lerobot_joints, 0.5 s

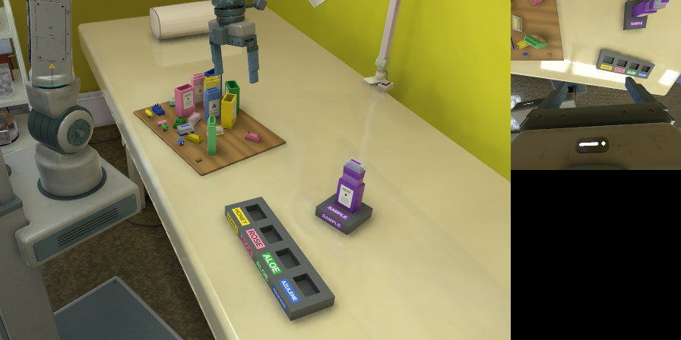R joints -12 1 -41 104 -10 72 -26, 398 -229 354, -2 -19 -98, -1 -98 19, 110. Torso joints 514. Base. Camera -377 -1025 886, 59 55 -59, 70 -71 4
{"j1.pos": -12.2, "j2.pos": 0.9, "j3.pos": -41.3, "j4.pos": 103.6, "j5.pos": -10.0, "j6.pos": 71.9, "j7.pos": -25.8, "grip.pos": 100, "t1.pos": 513.9, "forward.pos": 0.0, "left.pos": 0.0, "turn_left.pos": 0.0}

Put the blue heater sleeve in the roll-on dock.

{"j1.pos": -13.0, "j2.pos": 19.9, "j3.pos": -25.7, "j4.pos": 80.5, "j5.pos": -6.5, "j6.pos": 77.1, "j7.pos": -12.7, "grip.pos": 100, "t1.pos": 513.8, "forward.pos": -0.1, "left.pos": 0.0, "turn_left.pos": 0.0}
